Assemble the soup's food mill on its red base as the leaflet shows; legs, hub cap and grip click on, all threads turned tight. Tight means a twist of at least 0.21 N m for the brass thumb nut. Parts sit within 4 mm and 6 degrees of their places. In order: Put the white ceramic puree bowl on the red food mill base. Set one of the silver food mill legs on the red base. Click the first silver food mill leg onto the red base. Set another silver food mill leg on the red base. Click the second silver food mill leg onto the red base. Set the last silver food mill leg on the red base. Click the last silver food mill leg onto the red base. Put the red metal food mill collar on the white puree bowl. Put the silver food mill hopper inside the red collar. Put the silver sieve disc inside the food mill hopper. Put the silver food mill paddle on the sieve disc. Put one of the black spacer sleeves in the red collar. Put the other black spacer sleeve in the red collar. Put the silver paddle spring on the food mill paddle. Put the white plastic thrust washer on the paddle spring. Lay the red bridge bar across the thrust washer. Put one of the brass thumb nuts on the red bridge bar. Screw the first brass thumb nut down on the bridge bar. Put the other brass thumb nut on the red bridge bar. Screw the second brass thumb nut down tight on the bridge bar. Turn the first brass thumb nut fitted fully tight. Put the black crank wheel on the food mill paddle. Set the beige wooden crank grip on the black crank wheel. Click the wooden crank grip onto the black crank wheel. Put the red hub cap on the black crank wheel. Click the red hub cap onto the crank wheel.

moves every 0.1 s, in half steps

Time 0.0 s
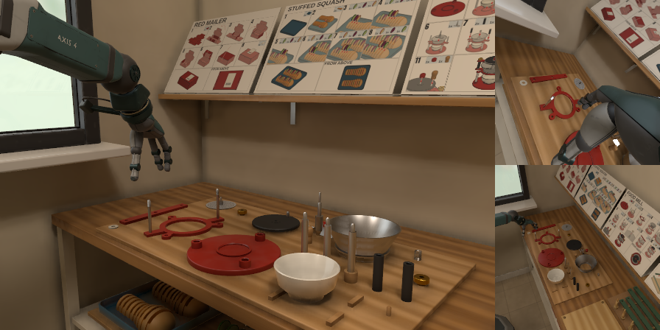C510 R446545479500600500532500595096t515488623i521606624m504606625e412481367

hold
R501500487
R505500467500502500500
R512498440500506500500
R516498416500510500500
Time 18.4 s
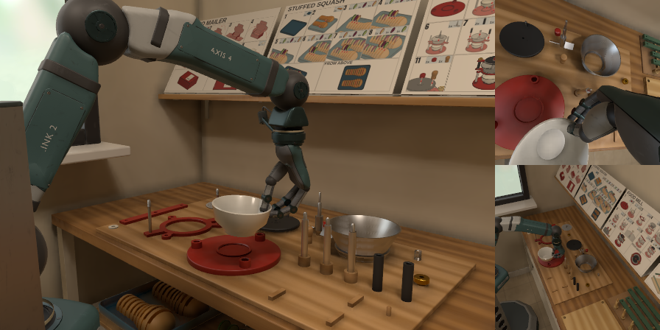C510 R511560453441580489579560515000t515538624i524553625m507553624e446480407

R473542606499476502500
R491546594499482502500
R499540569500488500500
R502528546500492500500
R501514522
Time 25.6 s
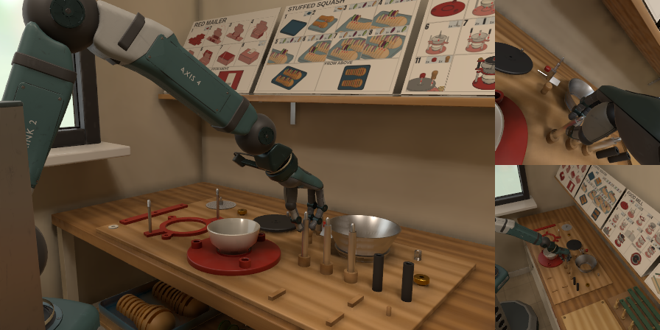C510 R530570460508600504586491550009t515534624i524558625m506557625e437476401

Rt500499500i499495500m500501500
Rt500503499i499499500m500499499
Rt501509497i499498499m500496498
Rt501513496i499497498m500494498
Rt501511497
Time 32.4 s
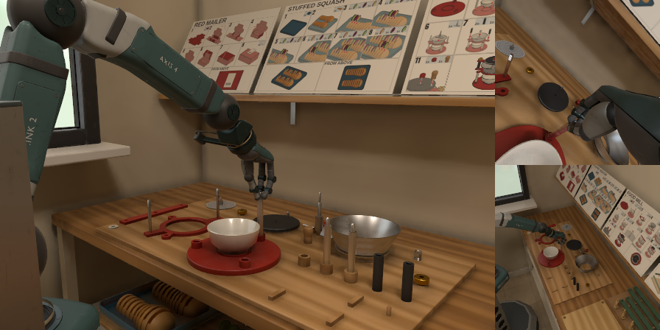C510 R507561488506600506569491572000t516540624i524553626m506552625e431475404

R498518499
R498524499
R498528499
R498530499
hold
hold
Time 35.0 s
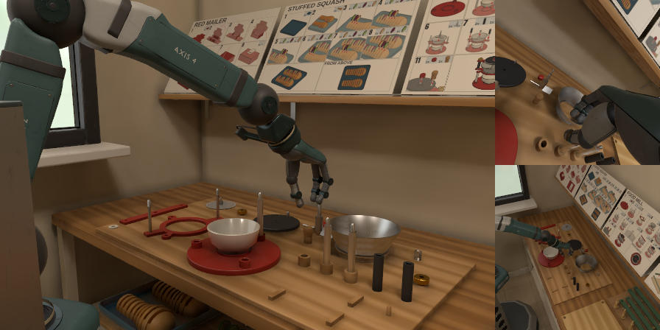C510 R531557460507600505586491550026t515526624i524567625m506568625e434475399

R556502434498516499500
R538500455498510499500
R519500475
R506500490501502498500
hold
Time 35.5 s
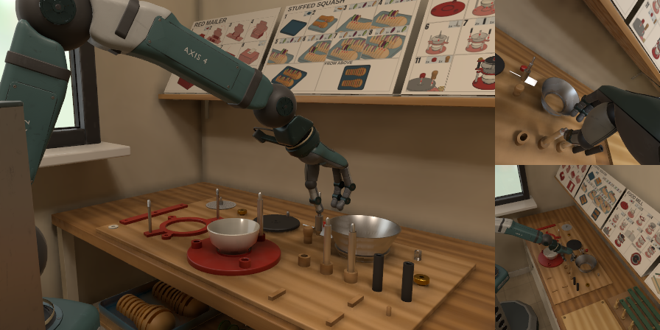C510 R540557450508600504590491542026t515526624i524567625m506568625e437475398

R501500498500500500500
hold
R501504498
R501516498
R500530500
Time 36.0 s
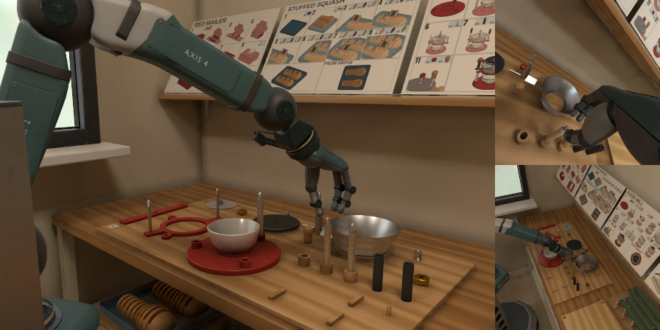C510 R540558450508600504590491542026t515526624i524567625m506568625e437475398

R500544500499500502500
R500550500
R500544500
R500530500
R500514500
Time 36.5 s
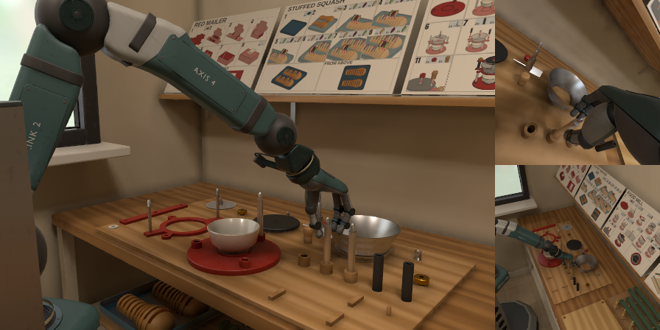C510 R540570450507600504590492542026t515526624i524567625m506568625e442477400

R500504500
hold
Rt500505500i500495500m500495500
hold
Rt500505500i500495500m500495500
Rt500504500i500495500m500494500
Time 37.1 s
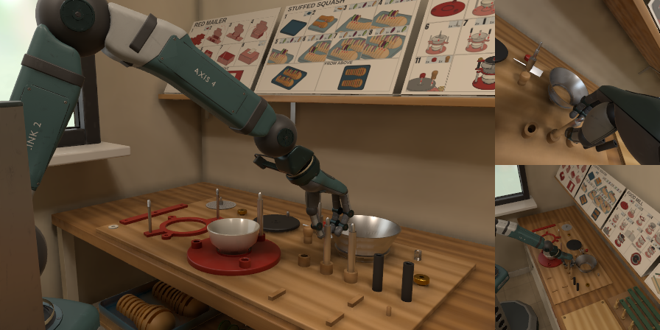C510 R540570450507600504590492542018t515530624i524563625m506563626e442477400

Rt500504500i500495500m500495500
Rt500504500i500494500m500494500
Rt500504500i500494500m500494500
Rt500499500i500494500m500494500
Rt500504499i499498499m500498499
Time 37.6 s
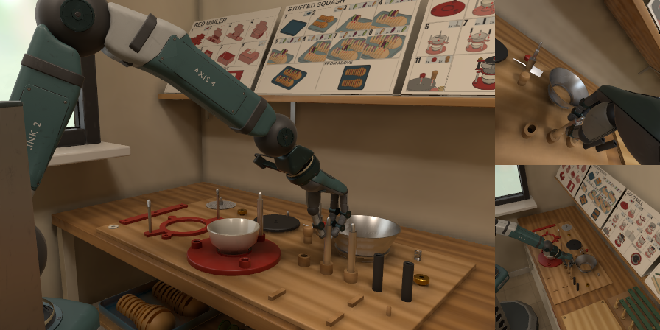C510 R540570450507600504590492542007t515533625i525555626m506555626e442477400

Rt501511496i498497498m500497497
Rt502518494i498496497m500496496
Ri498494497m500494496
Rt501515495i499492497m500493497
hold
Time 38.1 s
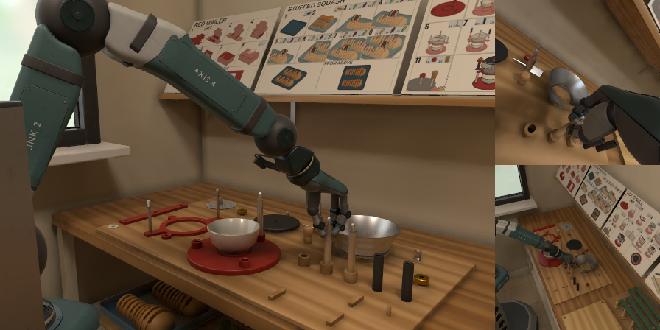C510 R540570450507600504590492542005t516536624i524556625m507556625e442477400

hold
R500484500
R500468500
R498458499
R496458500500498500500
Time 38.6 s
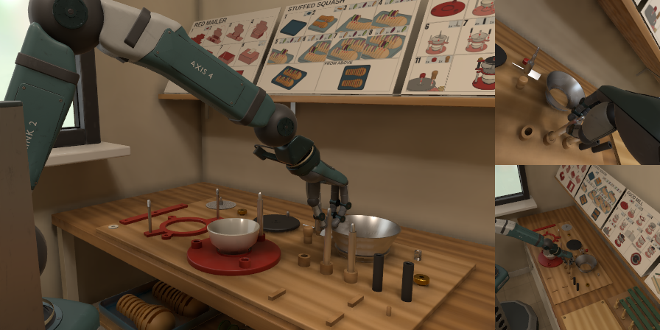C510 R540564450507600504590492542005t516536624i525555625m507556625e439476399

R479458509500496500500
R455460518500492500500
R429462529500488500500
R408462537500484500500
R398462542500480500500
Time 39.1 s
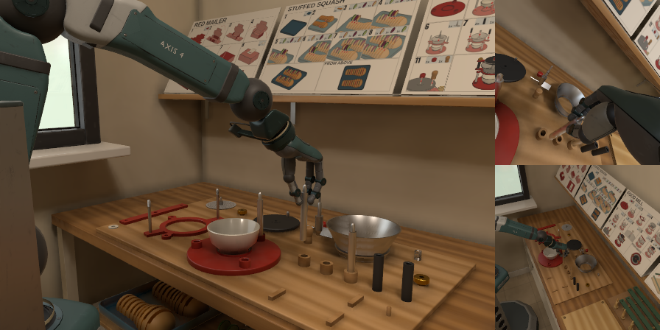C510 R526553456508600504586491550005t516536624i525555625m507556625e427473394

R393464544499478502500
R392466546499478502500
R391470548501476503500
R389478549502474501500
R389492549501474503500
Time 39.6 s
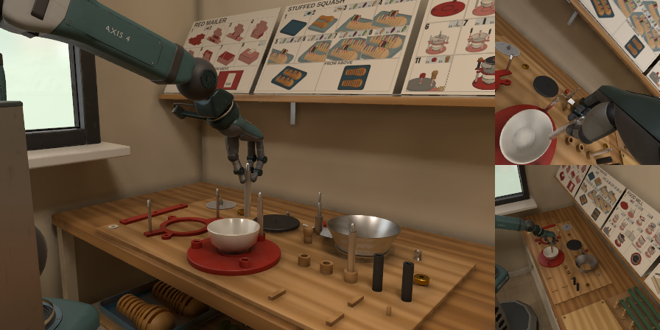C510 R497545467507600506573491567005t516536624i525555625m507556625e412472385

R389514549499472502500
R394536547499472502500
R412556539501478503500
R436566529501484503500
R462560519502490501500
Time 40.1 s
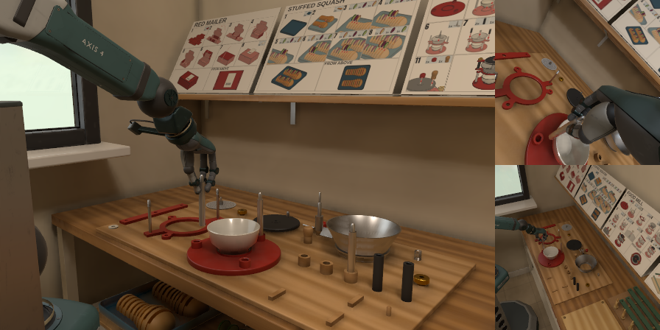C510 R475554476505600506558492581005t516536624i525555625m507556625e410472381

R481544509
R492524503499498502500
Rt502514495m499492496
hold
R497500501
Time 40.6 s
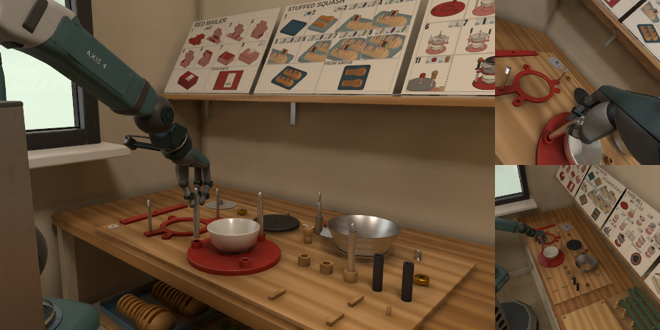C510 R471562478505600507556492583005t516536624i525555625m507556625e412472383

hold
R500506500
R500510500
R500514500
R500516500
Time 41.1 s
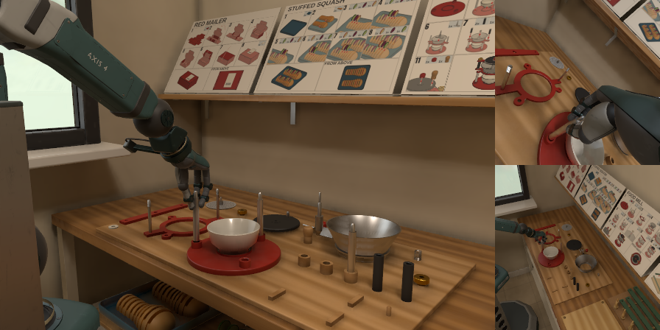C510 R471564478505600507555492583005t516536624i525555625m507556625e412472384

R499516497
R499516497
R498510499
hold
hold
